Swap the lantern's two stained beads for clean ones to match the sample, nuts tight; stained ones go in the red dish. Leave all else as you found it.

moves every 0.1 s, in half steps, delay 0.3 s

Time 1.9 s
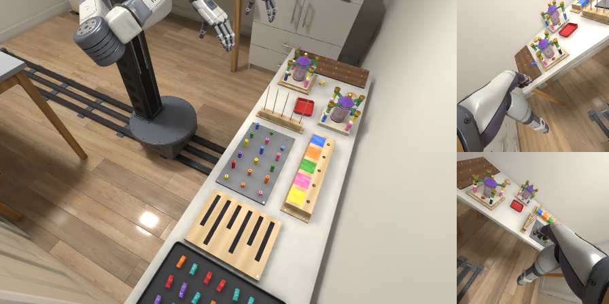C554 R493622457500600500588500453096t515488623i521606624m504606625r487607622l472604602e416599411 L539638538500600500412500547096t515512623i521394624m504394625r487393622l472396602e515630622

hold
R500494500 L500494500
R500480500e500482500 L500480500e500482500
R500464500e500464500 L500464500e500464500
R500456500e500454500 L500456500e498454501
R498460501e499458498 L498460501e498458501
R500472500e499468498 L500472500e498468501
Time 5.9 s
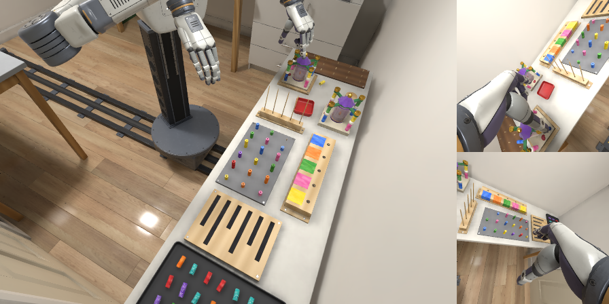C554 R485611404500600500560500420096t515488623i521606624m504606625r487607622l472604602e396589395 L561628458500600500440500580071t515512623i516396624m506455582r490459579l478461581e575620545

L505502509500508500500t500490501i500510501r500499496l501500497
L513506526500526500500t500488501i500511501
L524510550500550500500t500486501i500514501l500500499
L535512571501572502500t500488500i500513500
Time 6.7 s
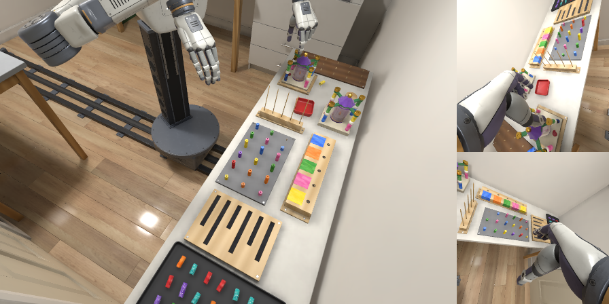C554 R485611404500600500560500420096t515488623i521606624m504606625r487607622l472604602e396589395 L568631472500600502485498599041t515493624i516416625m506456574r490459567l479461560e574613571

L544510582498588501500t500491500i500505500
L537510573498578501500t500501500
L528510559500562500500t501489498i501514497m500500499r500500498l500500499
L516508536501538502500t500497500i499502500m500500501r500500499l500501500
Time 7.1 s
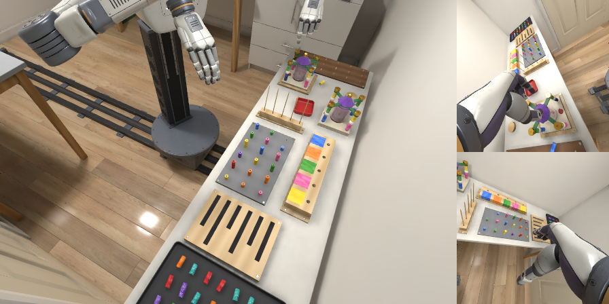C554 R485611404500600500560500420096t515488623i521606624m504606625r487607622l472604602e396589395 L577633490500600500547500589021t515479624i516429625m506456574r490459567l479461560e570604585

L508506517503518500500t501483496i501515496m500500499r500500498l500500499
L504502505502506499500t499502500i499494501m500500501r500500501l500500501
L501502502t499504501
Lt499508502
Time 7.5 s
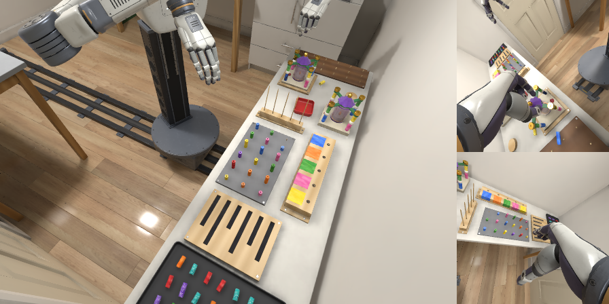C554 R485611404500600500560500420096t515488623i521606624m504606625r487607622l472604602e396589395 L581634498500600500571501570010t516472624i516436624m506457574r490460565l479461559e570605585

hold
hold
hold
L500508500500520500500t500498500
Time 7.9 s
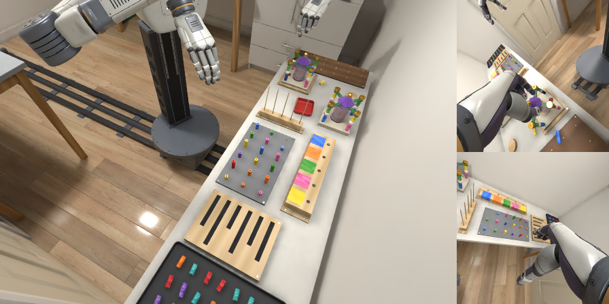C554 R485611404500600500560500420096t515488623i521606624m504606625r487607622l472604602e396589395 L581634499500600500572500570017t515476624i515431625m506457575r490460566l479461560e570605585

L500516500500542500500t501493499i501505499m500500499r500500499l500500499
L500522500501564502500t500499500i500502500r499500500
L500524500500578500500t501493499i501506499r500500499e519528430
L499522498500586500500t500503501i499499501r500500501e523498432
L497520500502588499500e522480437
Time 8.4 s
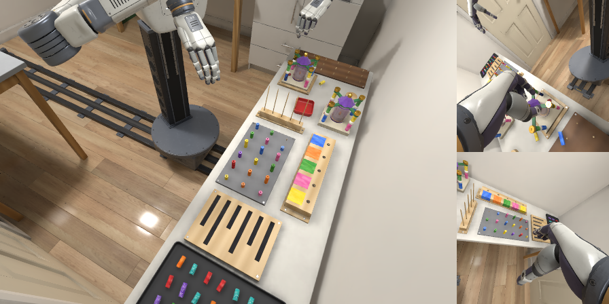C554 R485611404500600500560500420096t515488623i521606624m504606625r487607622l472604602e396589395 L581638499500600500591500542012t515472624i516433625m506457574r490460566l478461559e572612577

L497518500502582499500m500500501e520462451
L500516500500570500500e518442468
L501516502500566500500e516434472
L501518502500568500500r500500499e514434466
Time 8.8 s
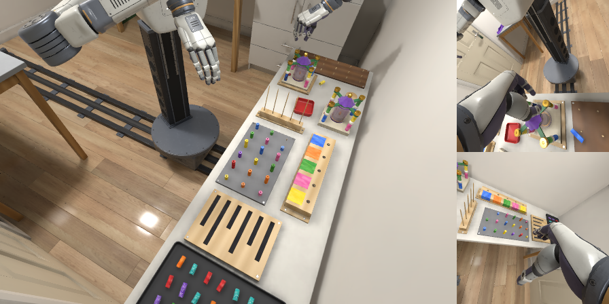C554 R485611404500600500560500420096t515488623i521606624m504606625r487607622l472604602e396588395 L580642498500600500599500489014t515474625i515432626m506457574r490460567l478461559e576609565

L498518501500570500500e510440467
L498518501500566500500e507452469
L498520501500560500500e506466472
L498518501500544500500e502484480
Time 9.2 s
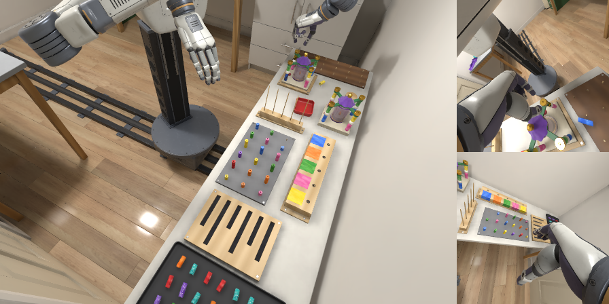C554 R485611404500600500560500420096t515488623i521606624m504606625r487607622l472604602e396589395 L580645499500600500582500443015t515474625i515432626m506457574r490460566l478461559e579595558

L500510500502524499500e503494490
Le501498494
hold
hold
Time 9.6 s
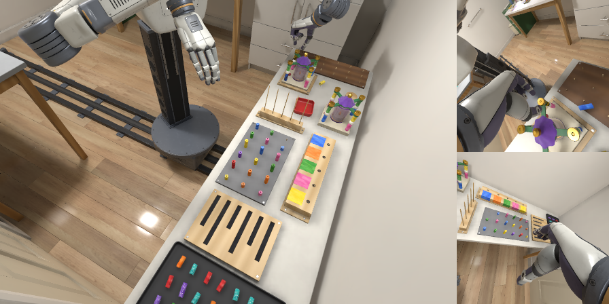C554 R485611404500600500560500420096t515488623i521606624m504606625r487607622l472604602e396589395 L580648499500600500560500420015t515475625i515432626m506457574r490460566l478461559e580591554

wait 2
L501508502
L501516502
L500522503
L498522501
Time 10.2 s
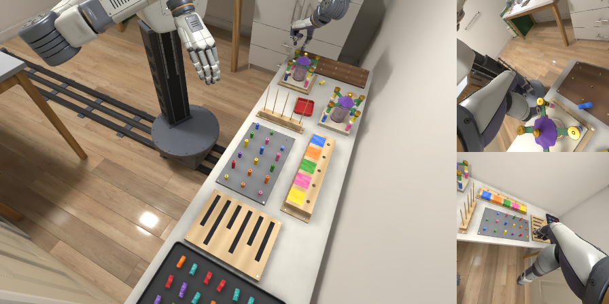C554 R485611404500600500560500420096t515488623i521606624m504606625r487607622l472604602e396588395 L580649499500600500559500420015t515475625i515432626m506457574r490460566l478461559e580591554

L500518500
L500514500
L500510500
hold
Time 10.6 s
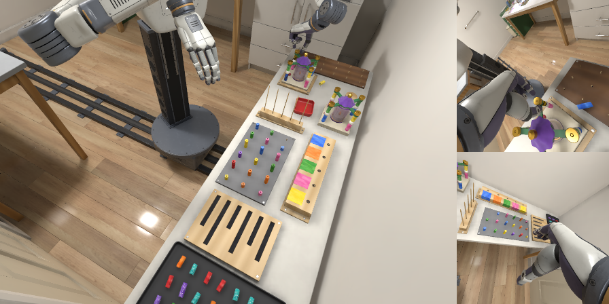C554 R485611404500600500560500420096t515488623i521606624m504606625r487607622l472604602e396588395 L580653499500600500560500420015t515475625i515432626m506457574r490460566l478461559e580592554

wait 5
L498500501
hold
hold
hold
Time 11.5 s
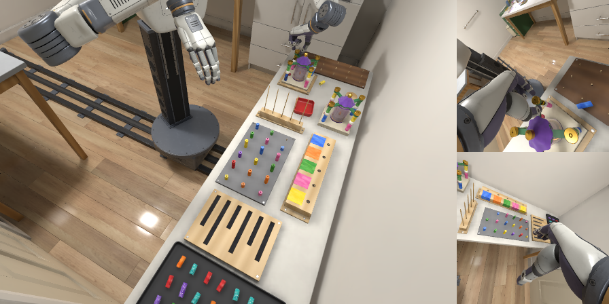C554 R485611404500600500560500420096t515488623i521606624m504606625r487607622l472604602e396588395 L580654499500600500560500420015t515475625i515432626m506457574r490460566l478461559e580593554

L502500499t500493500i500506500
hold
Lt500493500i501506500
Lt500495498i501505498m500500499
Lt501489496i502511496m500500497r500500498l501500498
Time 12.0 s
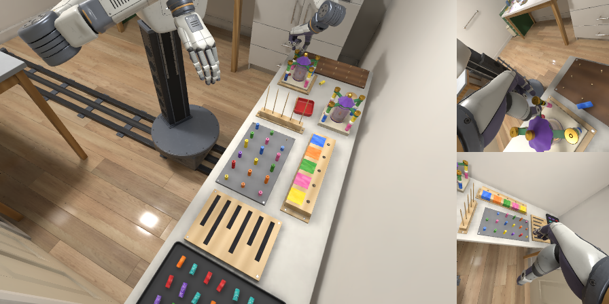C554 R485611404500600500560500420096t515488623i521606624m504606625r487607622l472604602e396588395 L580654499500600500560500420009t515470625i515436626m506457575r490460566l478461559e580593554

Lt501483494i502516494r500500497
Li502516494m500500497r500500497l501499497
L500498500498498501500t502483495m500500497r500500497
L500498500498478501500i503516495m500500497r500500497l501500498
L500498500500452500500m500500497r500500497l500500498
L500498500500422500500e497498532
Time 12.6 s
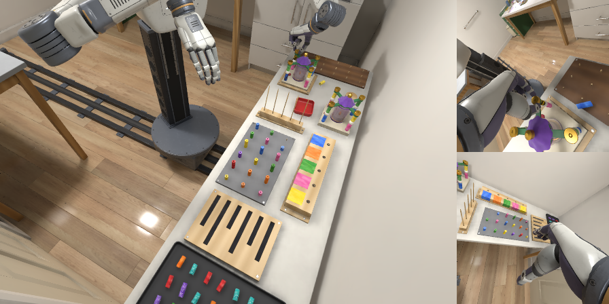C554 R485611404500600500560500420096t515488623i521606624m504606625r487607622l472604602e396588395 L580654499500600500560500420006t515468624i515438625m506456571r490460563l479460556e580593554

L500498500500398500500t503486496i502514496m500500497r500500497l500500498
L500498500500388500500t504488496i501512496m500500497l500499498
L500500500500384500500t505486495i501514495m500500497r500499497l500499498
L500500500498386501500t504484495i501516494m500500497
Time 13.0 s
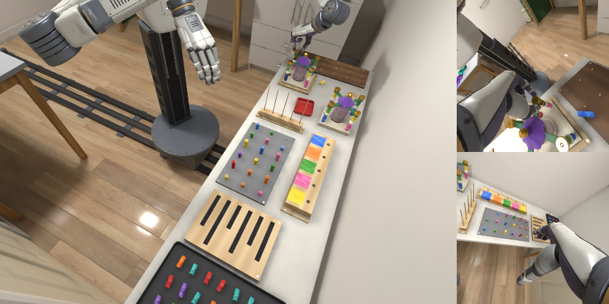C554 R485612404500600500560500420096t515488623i521606624m504606625r487607622l472604602e396589395 L580654499500600500587500451006t513468624i517438625m507456568r490460560l479460554e579593561

L500498500498386501500t504483495m500499498l500499499
L500498500500386500500m500499498r499499499l500499499
L500498500499386498500
L500500500499390498500
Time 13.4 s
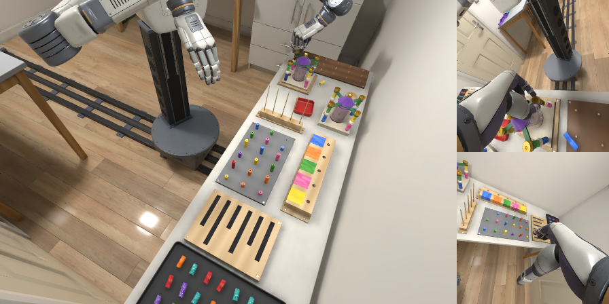C554 R485611404500600500560500420096t515488623i521606624m504606625r487607622l472604602e396589395 L580654499500600501595500530006t515468624i515438625m507456564r490459557l478459552e574594578

L500498500499394498500r500498499
L500498500500404500500
L500500500500416500500
Re502500499 L498500501500422500500e478500530
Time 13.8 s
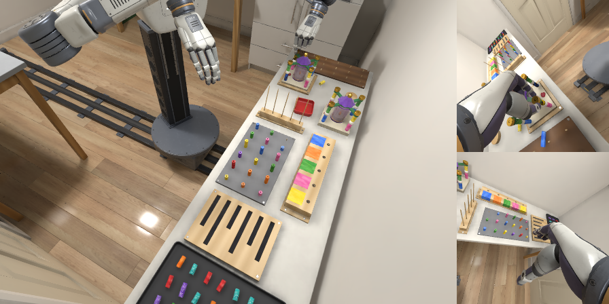C554 R485611404500600500560500420096t515488623i521606624m504606625r487607622l472604602e396589395 L580654499500600501544499590007t515468624i515438625m507455563r490458556l478458551e565592595

L498498501500424500500
L498500501500424500500
L500500500500422500500
L500500500500418500500
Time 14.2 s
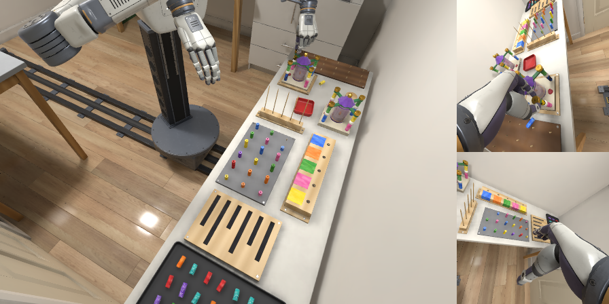C554 R485612404500600500560500420096t515488623i521606624m504606625r487607622l472604602e396589395 L580654499500600501485499599006t515468624i515438625m507455563r490457556l478458551e560591602

L500500500500412500500
L500500500502404499500
L500500500502394499500e556510418
L500500500503388500500
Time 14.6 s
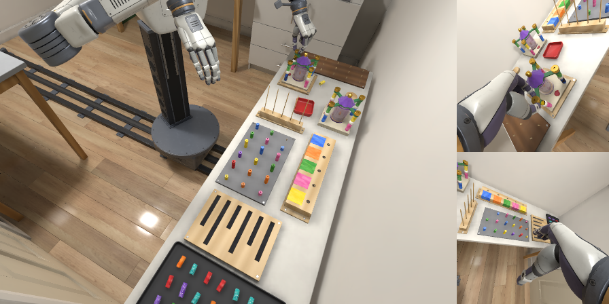C554 R485611404500600500560500420096t515488623i521606624m504606625r487607622l472604602e396589395 L580654499499600500434499575006t515468624i515438625m507455563r490457556l478458551e562592599

L502500499503384500500e558506379
L500500500503384500500
L500498500504384499500
L500500500506392501500e525506402
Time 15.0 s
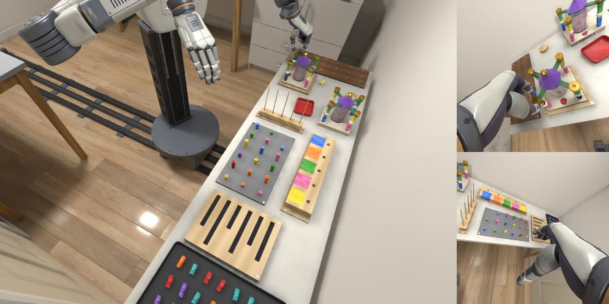C554 R485611404500600500560500420096t515488623i521606624m504606625r487607622l472604602e395588395 L580654499499600499400499509006t515468624i515438625m507455563r490457556l478458551e573594580

L500498500504412502500e515490425
L500498500503438500500e509478450
L500498500503468500500
hold
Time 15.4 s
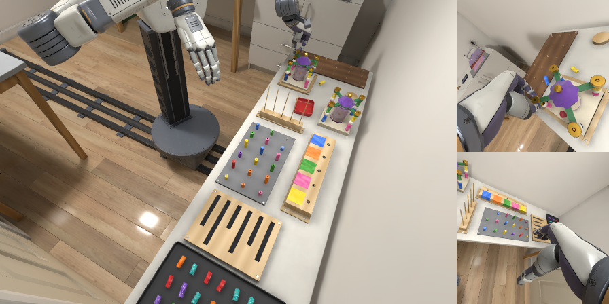C554 R485612404500600500560500420096t515488623i521606624m504606625r487607622l472604602e396588395 L580654499500600499423499436006t515468624i515438625m507455563r490457556l478458551e579594561

hold
L500500500501506502500t503486496i502514496
L500500500501514502500t502494499i501506499
L498498501500532500500t500501500i500499500
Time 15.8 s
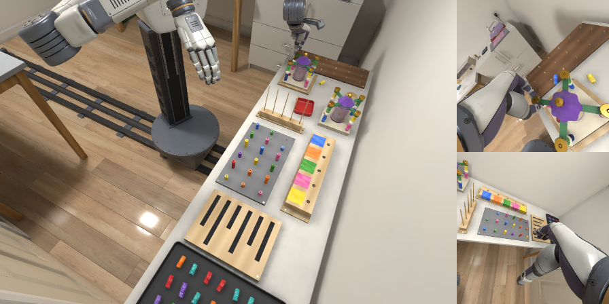C554 R485611404500600500560500420096t515488623i521606624m504606625r487607622l472604602e396588395 L580654499500600500438500422006t515468624i515438625m507455563r490457556l478458551e579592558

L500498500500552500500t500503500i500497500
L500498500500578500500t500504500i500496500
L498498501500600500500
L498498501498610501500t500503500m500501503r500502502l500501502
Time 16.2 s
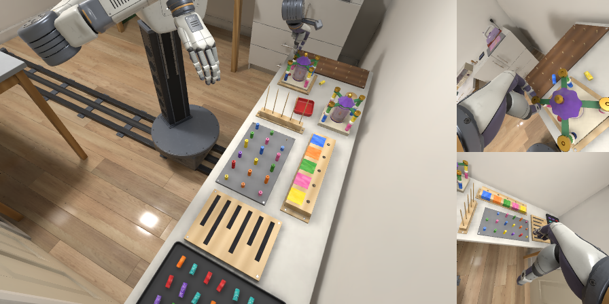C554 R485612404500600500560500420096t515488623i521606624m504606625r487607622l472604602e396588395 L580654499500600500426500433009t515470625i515436626m507455562r490457556l478458551e579592562

L500496503498612501500m500501506r500501504l500501503
L500496503499614498500m500500507r500502507l501502506
L500498500499612498500l500501504
L500498500497604500500m500500502r500501503l500500503
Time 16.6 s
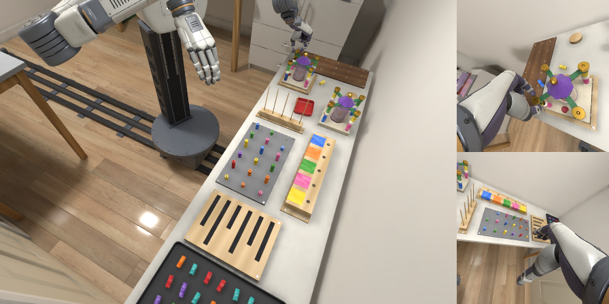C554 R485611404500600500560500420096t515488623i521606624m504606625r487607622l472604602e395588395 L580654499499600501400499507014t515474625i515433626m507456565r490458558l478459553e573592581

L500500500498596501500m500500502r500500502l500500502
L500500500498588501500r500500502e466502541
L502500499497582502500m500500502r500500502
L503500500497580502500m499500502r500500502l501500501
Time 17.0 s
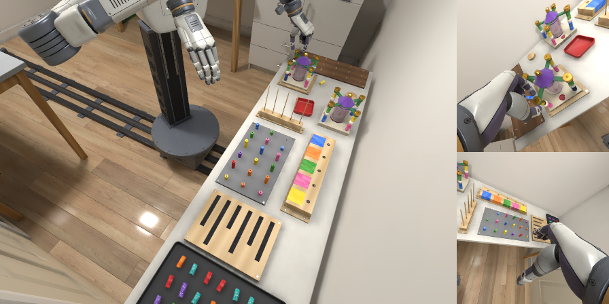C554 R485611404500600500560500420096t515488623i521606624m504606625r487607622l472604602e395588395 L580653499500600501427499568015t515474625i515433626m507456570r490459563l478460557e562592599

L503500500498578501500m499500502
L502500499499578498500m500500502
L502498499497578500500m500500502l500501501
L500500500498586501500
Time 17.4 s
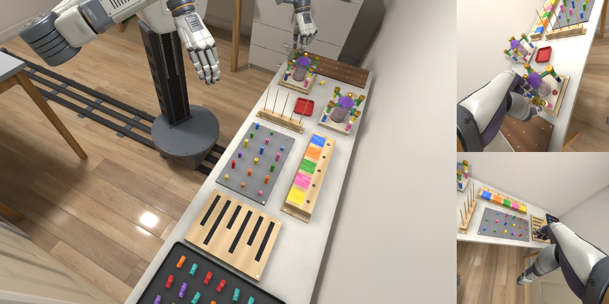C554 R485611404500600500560500420096t515488623i521606624m504606625r487607622l472604602e396589395 L580653499499600501478499597014t515474625i515433626m506456572r490459565l479460559e560592602

L500500500500596500500
L499500498500604500500e546496429
L499500498500610500500
L499502498500614500500
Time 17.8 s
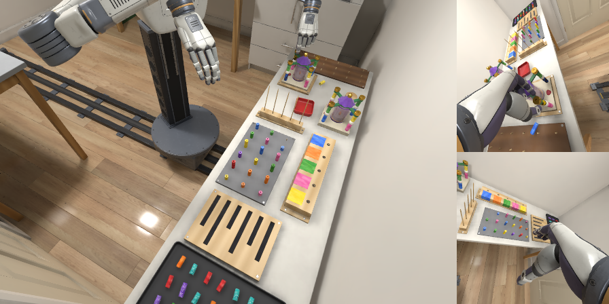C554 R485611404500600500560500420096t515488623i521606624m504606625r487607622l472604602e396589395 L580653499500600500536500593014t515474625i515433626m506456574r490459566l479461560e566592594

L500504500500614500500
L500502500500614500500
L500502500502614499500
L500504500502614499500
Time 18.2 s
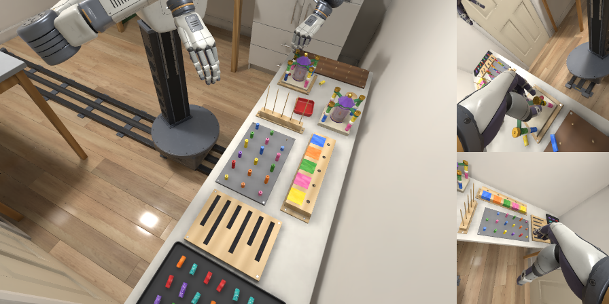C554 R485612404500600500560500420096t515488623i521606624m504606625r487607622l472604602e395588395 L580653499500600500592500540014t515474625i515433626m506456574r490459566l478461560e575593576

L500504500502612499500
L500504500502602499500
L500502500500584497500
L501502502500556497500
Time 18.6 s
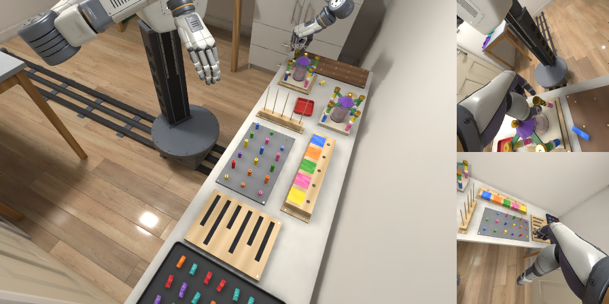C554 R485612404500600500560500420096t515488623i521606624m504606625r487607622l472604602e395588395 L580654499499600499592501461014t515474625i515433626m506456574r490459566l478461560e579595560

L501502502502526499500
L502502499502508499500
L502500499
Le502454496
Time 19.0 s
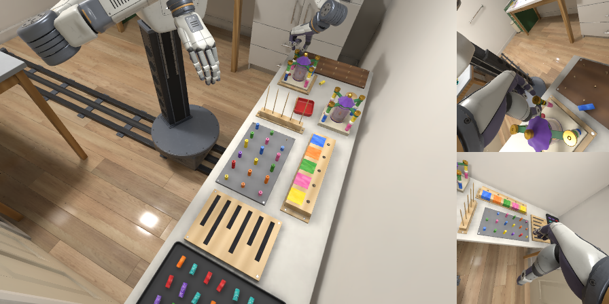C554 R485611404500600500560500420096t515488623i521606624m504606625r487607622l472604602e395588395 L580654499499600500560500420014t515474625i515433626m506456574r490459566l478461560e580595554

hold
hold
Lt500494500i500506500
hold
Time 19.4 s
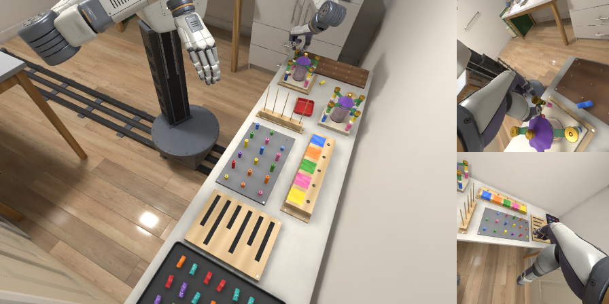C554 R485611404500600500560500420096t515488623i521606624m504606625r487607622l472604602e395588395 L580654499500600500559500419014t515474625i515433626m506456574r490459566l478461560e580595554

Lt500494500i500506500
Lt500499499i500504499
Lt500493498i501509497m500500499r500500499l500500499
Lt501486496i502515495m500500497r500500497l501500497
L500500500500496500500t502483495i503518494
L500500500500476500500m500500497r500500497l501499497
L500500500500452500500t502483495i503518494m500500497r500500497l501499497
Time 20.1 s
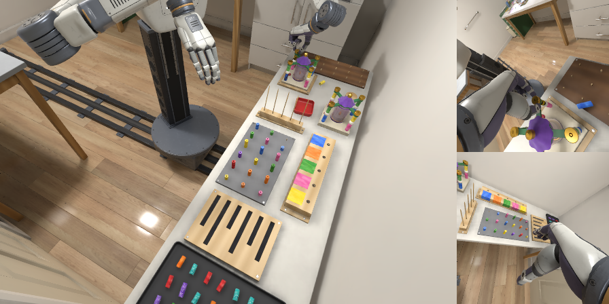C554 R485611404500600500560500420096t515488623i521606624m504606625r487607622l472604602e395588395 L580654499500600500559500419007t515469624i515438626m506456573r490459565l478461559e580595554

L500500500500422500500t502483494m500500497
L500500500500400500500m500500497r500500497l500500498
L500500500500388500500e489494570
L500500500497384500500m500500497r500499497l500500498
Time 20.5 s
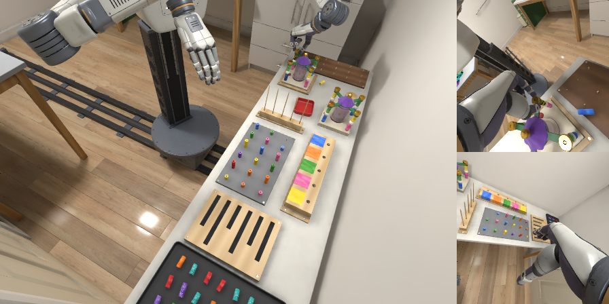C554 R485611404500600500560500420096t515488623i521606624m504606625r487607622l472604602e395588395 L580654499500600501582500443006t515468624i515439626m506456570r490459561l479460555e579596558

L500500500497384500500
L500500500500388500500
L500500500500386500500m500500497r499499498l500499499
L500500500500386500500
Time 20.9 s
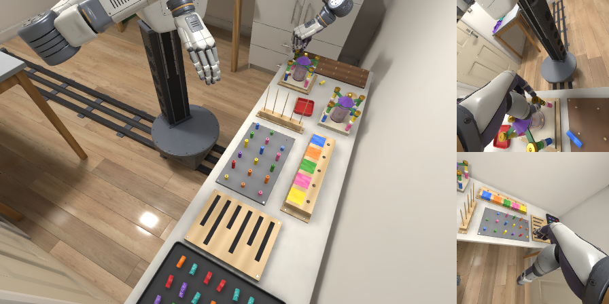C554 R485611404500600500560500420096t515488623i521606624m504606625r487607622l472604602e395588395 L580654499500600500595500531006t515468624i515439626m506456566r490459558l479460552e576595574

L501500502500390500500
L501500502497394500500m500499499r500499499l500499499
L500500500499406498500
L500500500500418500500
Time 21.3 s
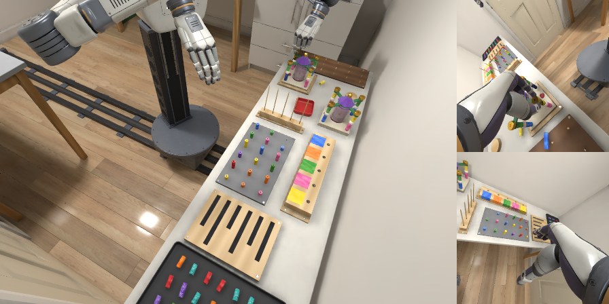C554 R485611404500600500560500420096t515488623i521606624m504606625r487607622l472604602e395588395 L580654499500600501552499585006t515468624i515439626m506456564r490458556l478459552e567592592

L500500500500424500500
L500500500500426500500e486498518
L498500501500426500500
L498500501500426500500
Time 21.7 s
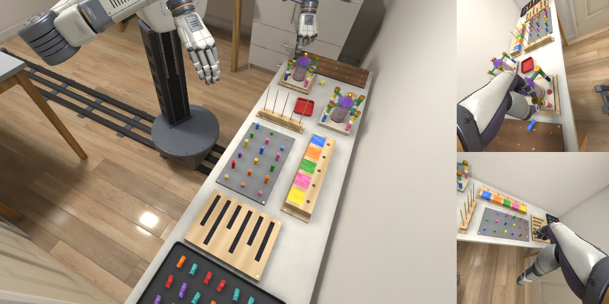C554 R485611404500600500560500420096t515488623i521606624m504606625r487607622l472604602e395588395 L580654499500600501493499600007t515468624i515439626m506455563r490457556l478458551e561589601

L500502500500420500500
L500500500500414500500
L500500500502408499500
L500500497503396500500e552522424
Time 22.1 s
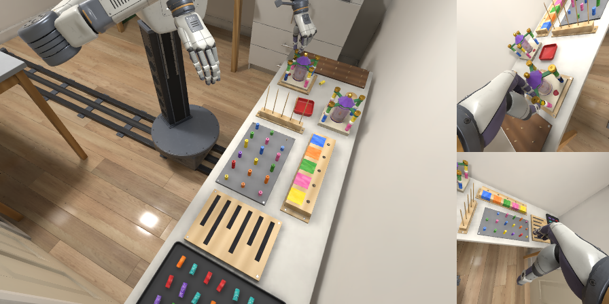C554 R485611404500600500560500420096t515488623i521606624m504606625r487607622l472604602e396588395 L580654499499600500442500582007t514468624i515438626m506455563r490457556l478458551e561589601

L502500499503388500500e560522398
L502500499502384499500
L500500500503384500500e547522382
L499500498503384500500
